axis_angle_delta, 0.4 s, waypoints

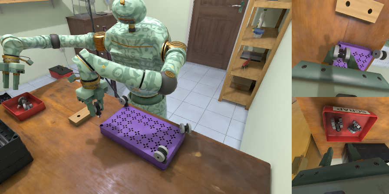R 648 -450 128, 47 9 -88, -19 98 0, 49. L 606 55 124, 0 -1 -100, -99 13 0, 36. Base. Camera 983 458 549, -74 -35 -57, -43 90 0

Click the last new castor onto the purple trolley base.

right position: 0.0 0.0 0.0; rotation: -0.17 -0.98 0.11 0.2
left position: 0.0 0.1 -2.2; rotation: 0.20 -0.22 -0.96 1.6; gripper: 0.0
base: 0.0 0.0 0.0
